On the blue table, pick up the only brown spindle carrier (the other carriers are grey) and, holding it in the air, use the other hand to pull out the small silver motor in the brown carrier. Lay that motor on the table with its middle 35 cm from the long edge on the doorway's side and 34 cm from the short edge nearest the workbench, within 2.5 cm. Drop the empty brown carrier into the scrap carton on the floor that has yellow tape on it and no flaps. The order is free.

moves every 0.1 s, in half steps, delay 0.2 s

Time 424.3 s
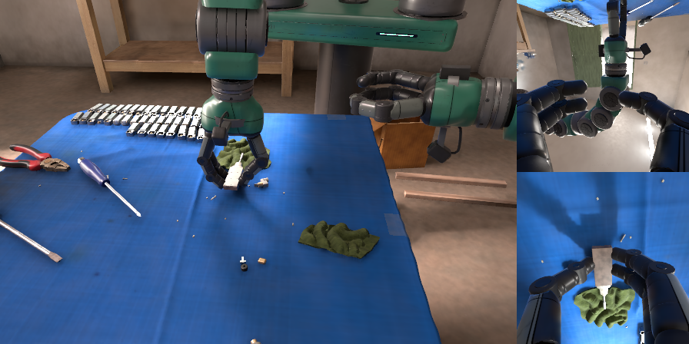C534 R487583377494600500401494514017t500482645i512516646m488516646e494480431 L531546368409508541459490409034t500526630i512475630m488475631e610501385

R506442498495502474500
R508464497493502467500
R509478499494502461500
R508478497493502459500
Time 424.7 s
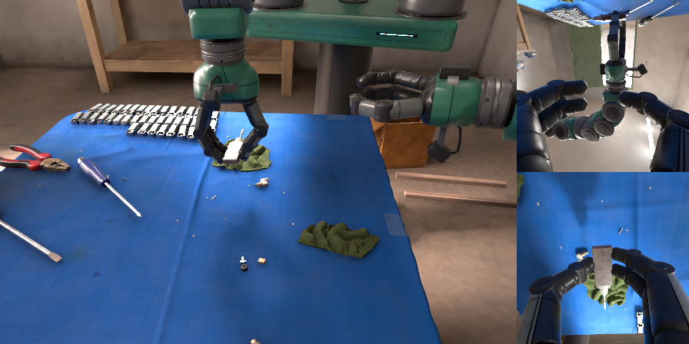C534 R489571377507600498401508515017t500482645i512516646m488516646e488471435 L531546368409508541459490409034t500526630i512475630m488475631e610501385

R511478495491502460500 L500500500
R509480496492502462500
R511480498492502462500
R509480499491502460500
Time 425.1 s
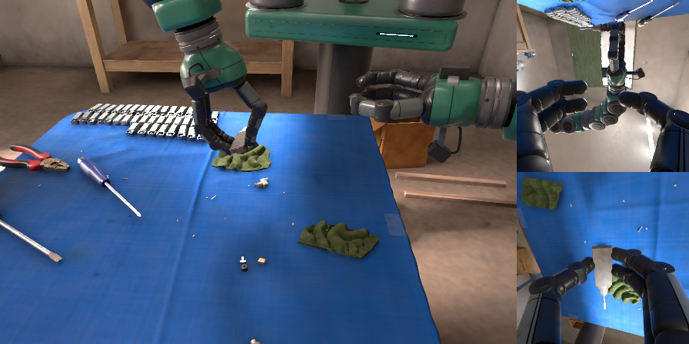C534 R492566376534594492408535515017t500483645i512516646m488516646e476470437 L531546368409508541459490409034t500526630i512475630m488475631e610501385

R510480501493502459500
R510482501494502461500
R511482498492502462500
R509480496492502462500
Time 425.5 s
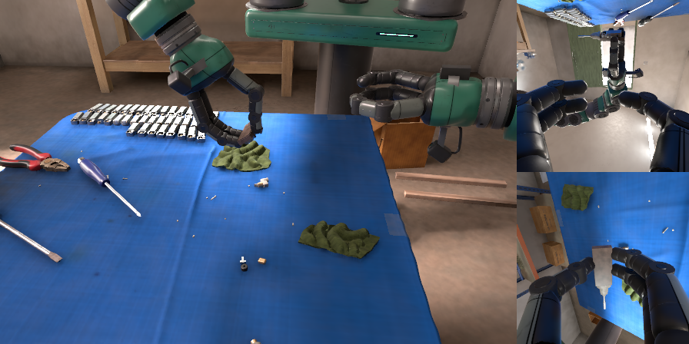C534 R494562376558580486421560514017t500483644i512516646m488516646e464474438 L531546368409508541459490409034t500526630i512475630m488475631e610501385

R511480498492502462500
R511480498492502462500
R511482498491502460500 L492500503
R511484498491502460500 L484502505
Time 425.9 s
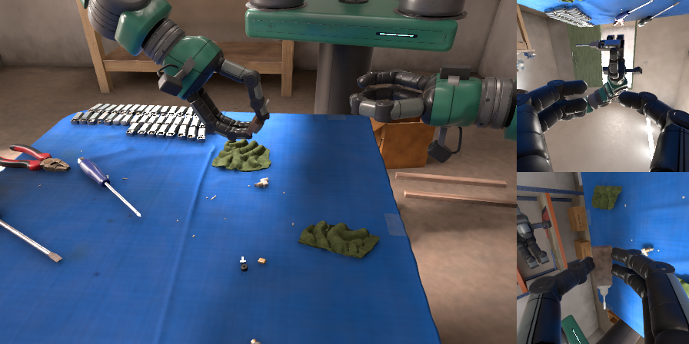C534 R497557375577561481440579511017t500483644i512516646m488516646e454480440 L531546368409508541459490409034t500526630i512475630m488475631e610501385

R511482498491502460500 L478502507
R512482497492502462500 L474502507
R512484497494502461500 L469502508
R514484500494502461500 L466502510
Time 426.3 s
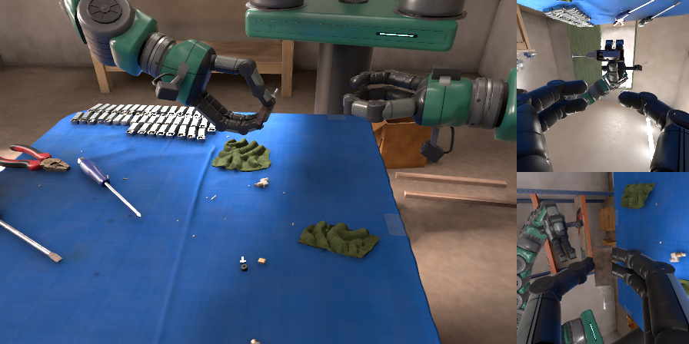C534 R500553375590537477464593507017t500483644i512516646m488516646e447490440 L527547369409508541459491409034t500526630i512475630m488475631e607501386

R511484498493502464500 L468502509
R511484498493502467500 L469502508
R511488498493502471500 L473502506
R507494500496502479500 L476502506
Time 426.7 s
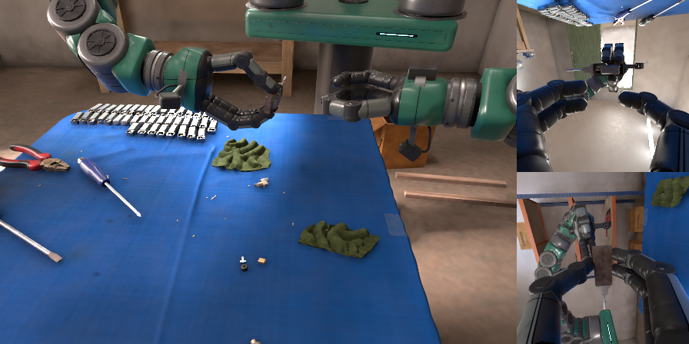C534 R502549374596511474489599503017t500483644i512516646m488516646e445502440 L521547371409508541459491409034t500526630i512475630m488475631e602501386

R504496500497500488500 L480500506
L486500504500500500500
L492500503
hold
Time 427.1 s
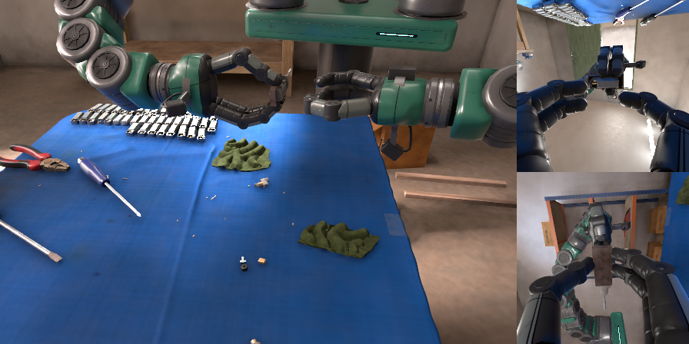C534 R504547374596498473502600500017t500483644i512516646m488516646e444507440 L516547372409508541459490409034t500526630i512475630m488475631e599500386

hold
hold
L481502500501498497500t500499500i500501500m500502500
L466504503
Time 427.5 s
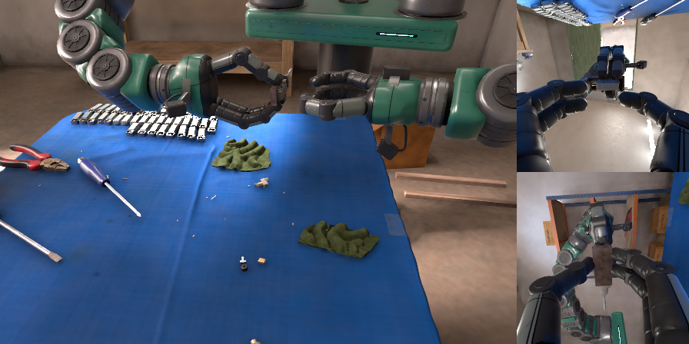C534 R504547374596498473502600500017t500483644i512516646m488516646e444507440 L515547372409508541458490410034t500526630i512475630m488475631e598500386

L464504504501498497500
L478504502t500499500i500501500
L483502504
L486502504
